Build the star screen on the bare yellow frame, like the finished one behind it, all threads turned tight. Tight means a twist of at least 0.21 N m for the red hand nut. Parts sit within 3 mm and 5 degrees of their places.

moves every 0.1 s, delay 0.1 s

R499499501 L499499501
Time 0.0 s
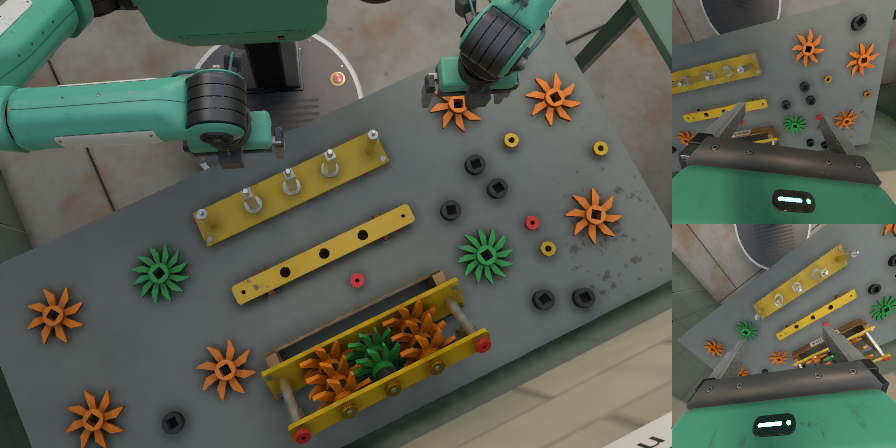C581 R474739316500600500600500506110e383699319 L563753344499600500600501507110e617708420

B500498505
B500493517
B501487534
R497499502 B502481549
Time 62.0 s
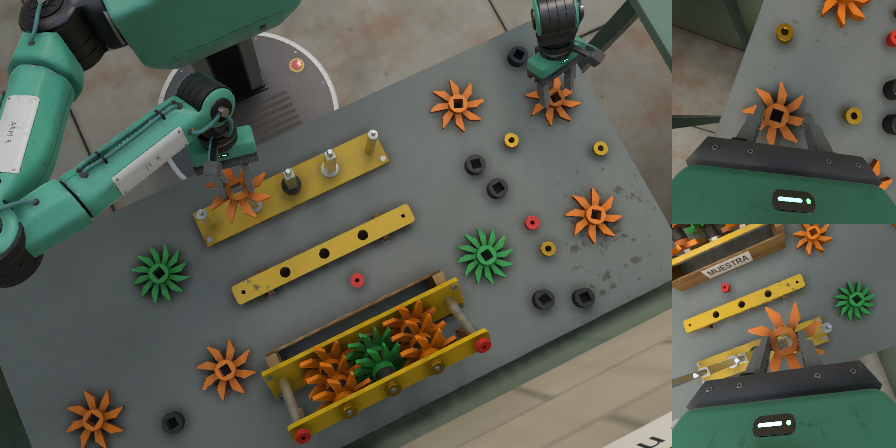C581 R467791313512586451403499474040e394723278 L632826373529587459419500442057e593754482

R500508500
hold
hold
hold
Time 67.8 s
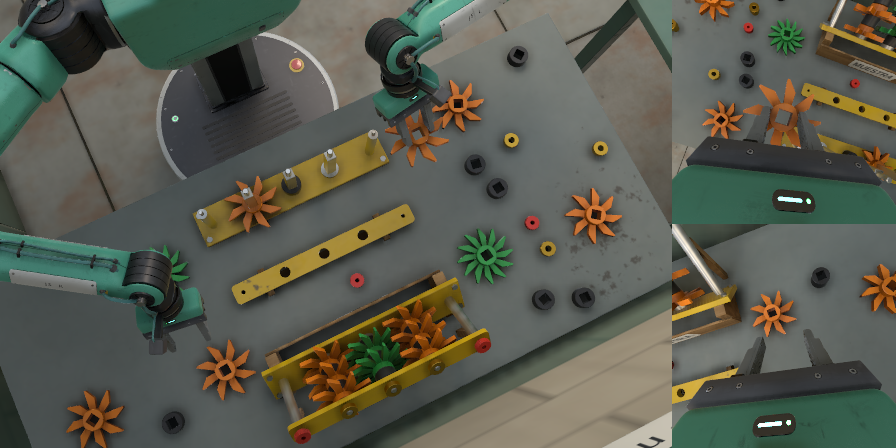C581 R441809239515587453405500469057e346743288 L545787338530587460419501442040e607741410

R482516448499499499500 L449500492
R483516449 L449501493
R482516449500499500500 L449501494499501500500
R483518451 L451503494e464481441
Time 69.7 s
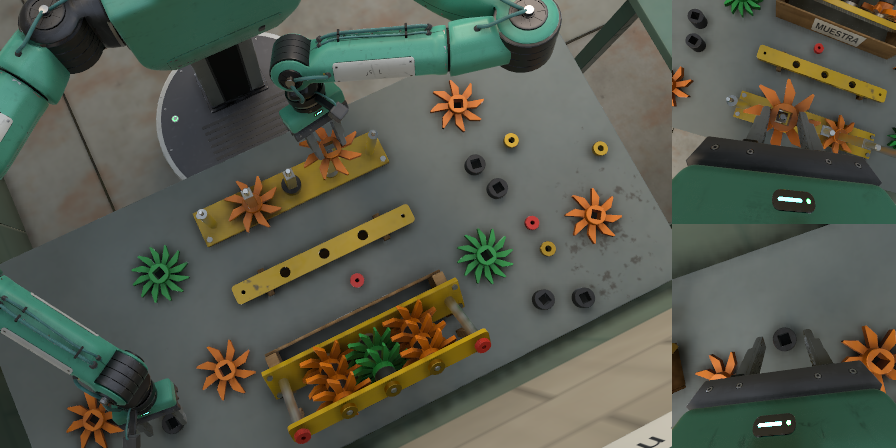C581 R430826204516587453406500467057e351750284 L509794334529586459418500443040e585733364

L501504499500499500500
R501503500 L501508499500498500500
R502514499 L501514499500498500500
R503525498 L500517499
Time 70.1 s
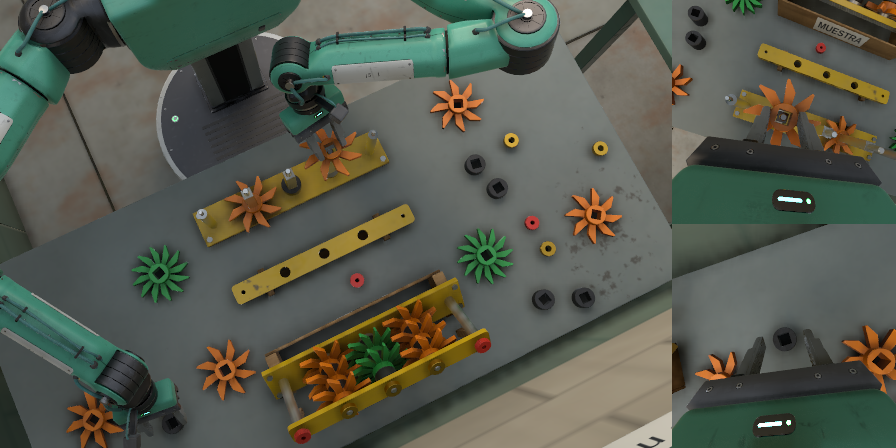C581 R430827204516587453406500467057e351750284 L510796334530586459419500441040e585734364

R502526498 L500517500
R502518499 L500514500
R501510500 L501511500
R500506500 L501508500
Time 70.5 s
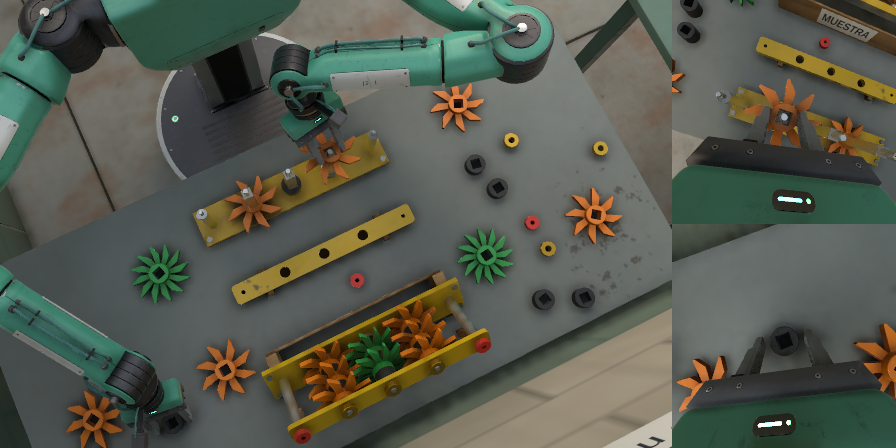C581 R430836204516587453406500467057e354754283 L509803334530586460420500441040e584739362

L501505500
hold
hold
hold
R501500500500498500460 L501512500
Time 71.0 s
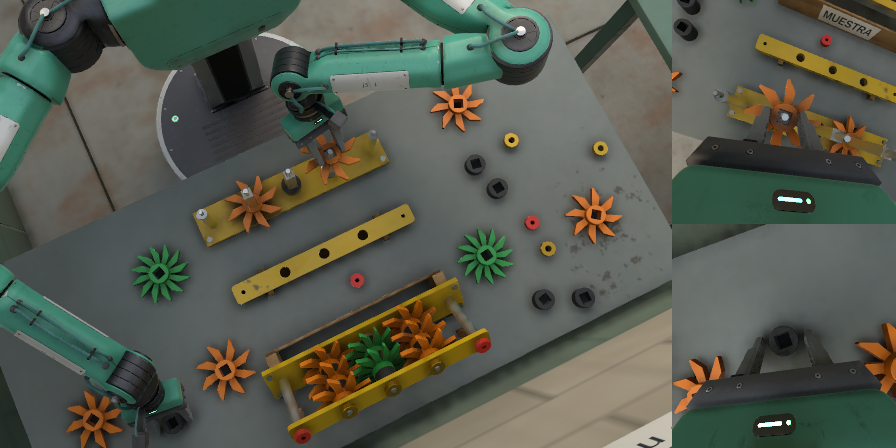C581 R430837204516587453406500467057e354755282 L509804334530586459419500441040e584740362

R501500500500497500460 L501525500
R501501499500499500460 L501538500
R501501499500502500490 L501545500501500500500
R501501500500502500490 L501543500
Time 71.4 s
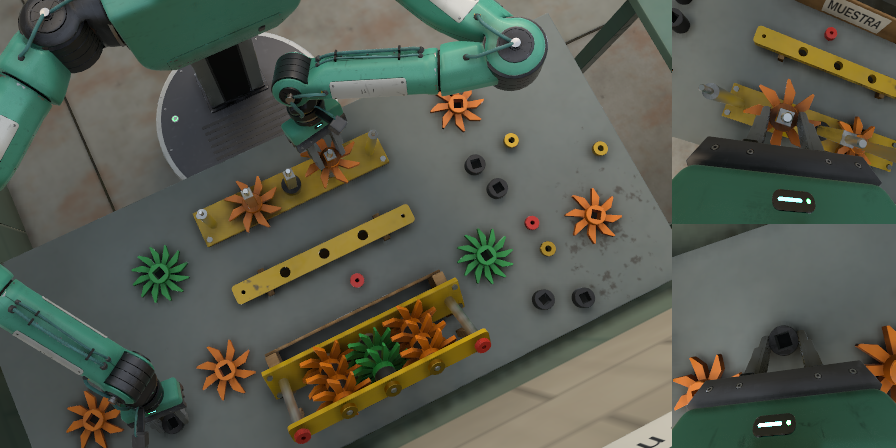C581 R430837204518587453406500465040e353755283 L509813334530586459420500441040e584746360

R501501500500501500490 L501534500
L500521500
L501512500500500500512
L501505500
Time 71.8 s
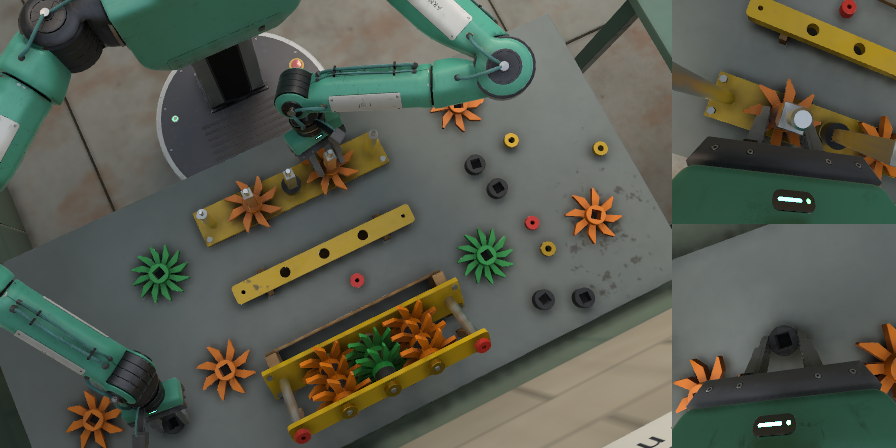C581 R430837204517586453406500467040e354755282 L509828334530586460420501441040e583757359

hold
hold
L500499499
L500488499
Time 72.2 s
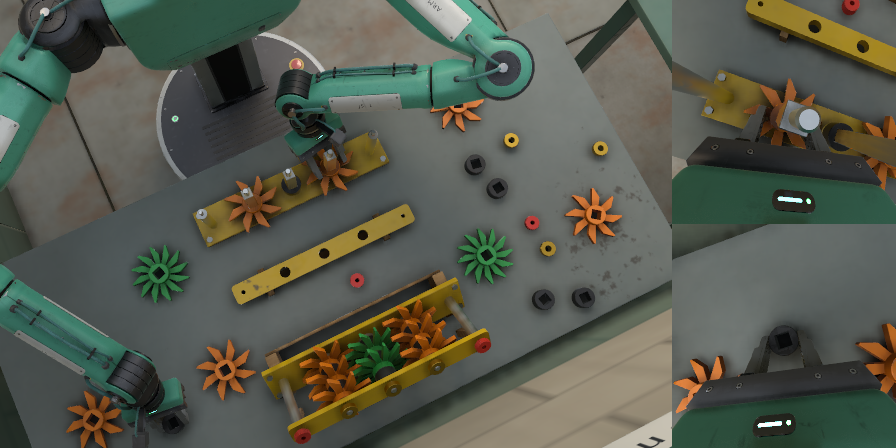C581 R430837204517586453406500467040e354755282 L510829334530587460419500441052e583757359

L500475500
L501461500
R500499500 L501452499
R500491500 L501447499
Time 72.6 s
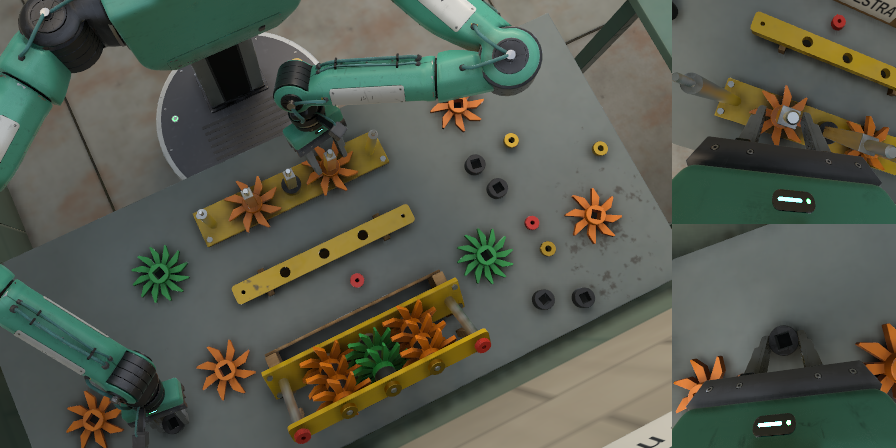C581 R430837204517587453406500467040e354755283 L510813334530587460419500441052e584747360

R501480502 L502448498
R504470510e494484504 L511452494
R508467520 L522461489500500499505e517473529
R512472529 L535479483
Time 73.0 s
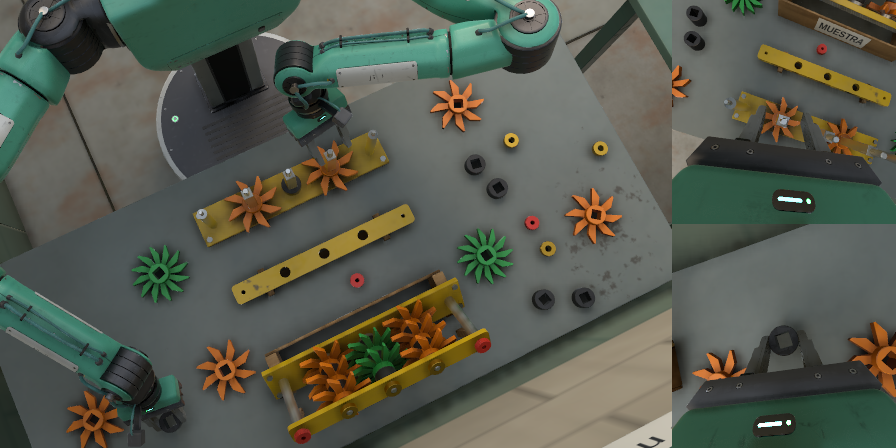C581 R432826208517586452406500467040e350749284 L514793332530587460419500441057e588733369

R514479536 L543496477
R515484539501501500500 L548508475
R515485539 L549511474
R515486539 L548512474
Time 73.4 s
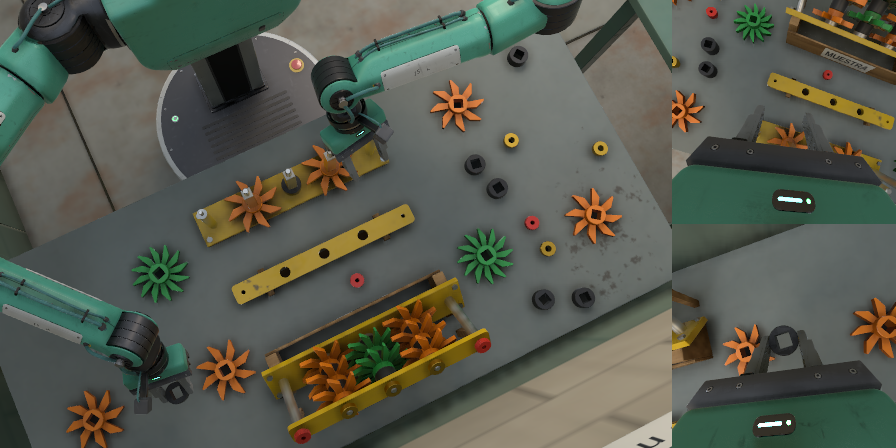C581 R436818222516586452405500468040e347746286 L530793323530587460419500441057e597735382

R515486540 L547513474500501500500
R515486539 L547513475
R515486539501501500500 L547513475
R515486539 L547513474e507507518
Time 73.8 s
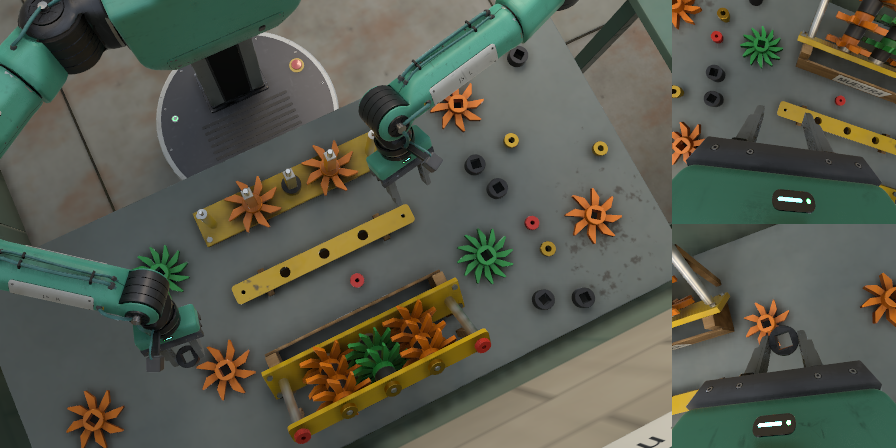C581 R443810241516586452405500468040e346744287 L553798312529587460419500442057e604742397

R515485539500501501500 L547512474e504505513
R515485539e509488496 L547512474500501500500
R515486539 L547513475
R514485539501501500500 L547512474
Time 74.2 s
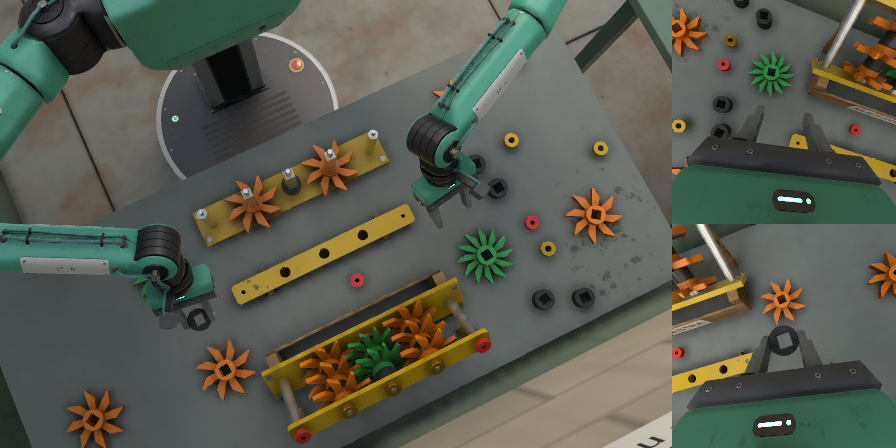C581 R449803258515586452405500469040e350739286 L574803301529587460418500442057e606745402

R514486539 L546512474
R514486539 L547512474500501499500
R515486539 L546513474
R515486539501501500500 L546512474
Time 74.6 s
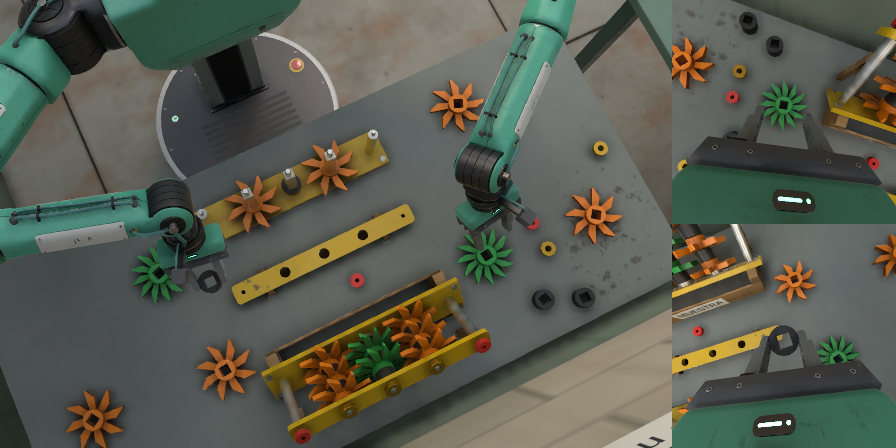C581 R455797275515586452405500470040e357735283 L594808291529587459418501443057e606748401

R514485540e529482493 L546512474e497504488
R514486539e532480494 L546512474e494504485
R514486540500501500500 L546512473500501500500e494508482
R515488540 L546513473e492508479
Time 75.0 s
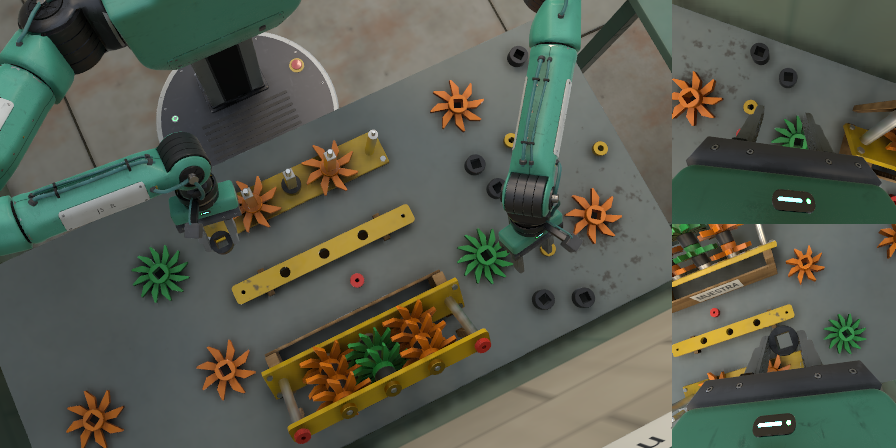C581 R460791291514586452404500471040e367729281 L612812282529587459418500443057e605750397

R515491540 L546512473
R515499540 L546512473
R513507538 L543514474
R509516527 L534517479
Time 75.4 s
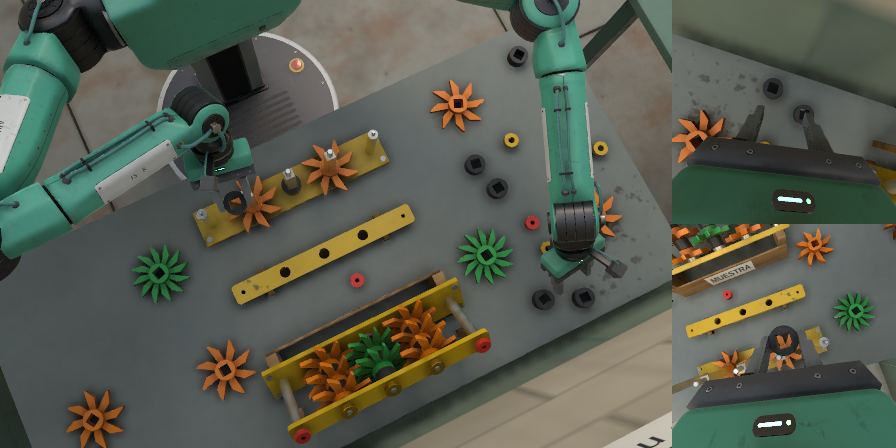C581 R467789310514586451404500472040e390722278 L634818271528587459417500444057e599756382

R505522515501500500500 L523520485
R502520506 L512518490
R500514502 L504514494
R499507500 L501506497
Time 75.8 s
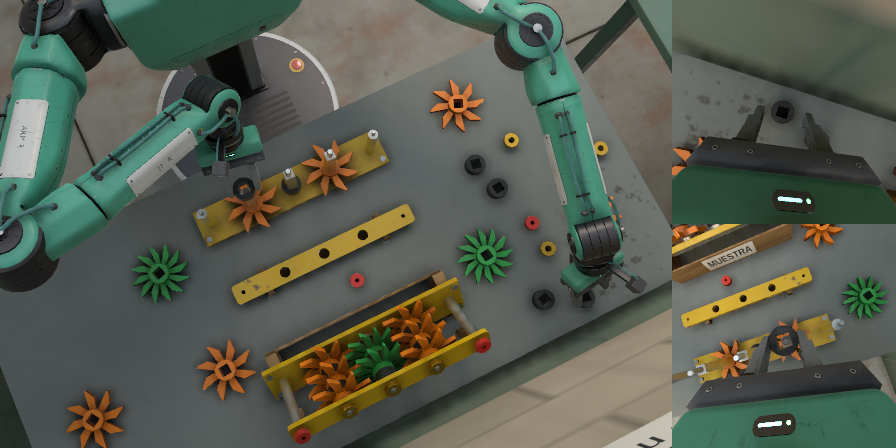C581 R469796314514587452404500472040e398725277 L642825267528587459417500444057e595762375

hold
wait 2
L499501499
hold
R498500499 L498501499500501500500
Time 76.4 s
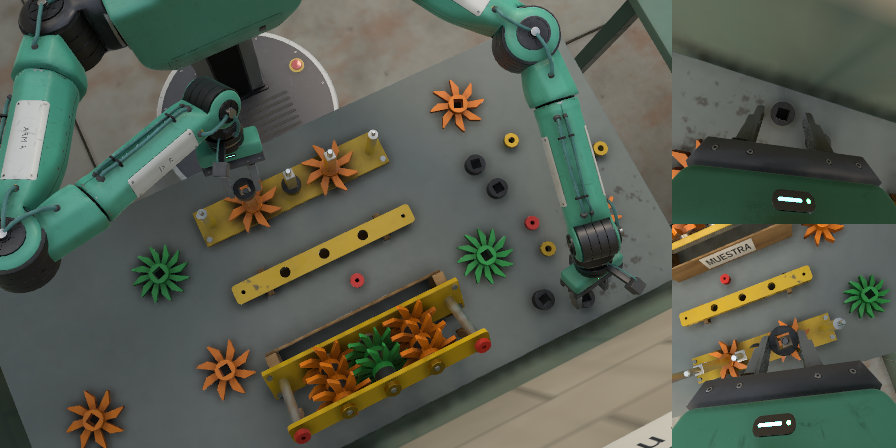C581 R468797314514587452404500472040e398726277 L642826267528587459417500444057e595762375

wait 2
L499500499
hold
R500501499 L499502499
R500504500 L502510498
